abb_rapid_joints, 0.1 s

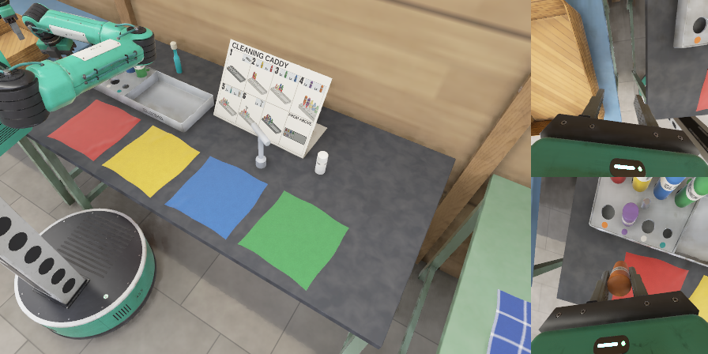R joints 78 7 -87 105 -111 92 -103, 471 102 185, 17 5 -98, 35 -94 1, 35. L joints 75 70 -76 108 85 -91 11, 532 415 208, 0 0 -100, -44 -90 0, 56. Torso joints 688. Base. Camera -296 -1049 1008, 56 25 -79, 41 -91 0
T_ROB_R: MoveAbsJ [78.4,7.1,-87.4,105.4,-111.1,92.2,-103.2], vmax, fine, tool0;
T_ROB_R: g_MoveTo 35.0;
T_ROB_L: MoveAbsJ [75.1,70.1,-76.3,107.8,84.9,-91.3,11.3], vmax, fine, tool0;
T_ROB_L: g_MoveTo 56.0;
Set_torso [688.1];
Set_base [0.0,0.0,0.0];

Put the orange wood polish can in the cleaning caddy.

T_ROB_R: MoveAbsJ [79.0,1.8,-87.5,97.3,-111.1,90.8,-105.7], vmax, fine, tool0;
T_ROB_R: g_MoveTo 0.0;
T_ROB_L: MoveAbsJ [75.1,70.0,-76.3,107.9,84.8,-91.4,11.4], vmax, fine, tool0;
